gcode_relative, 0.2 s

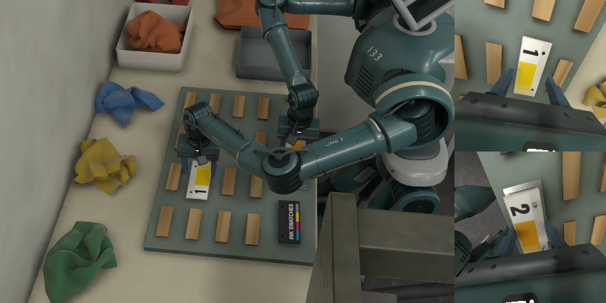R 274 42 84, 0 -1 -100, 100 -6 0, 57. L 538 110 65, 1 1 -100, 100 -6 1, 66. Base. Camera 439 1241 1334, 1 -69 -72, -100 -4 2

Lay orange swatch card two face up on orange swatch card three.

T1 G91 G1 X0.5 Y-0.3 Z-0.1 A0.0 B0.0 C0.0 S52.0
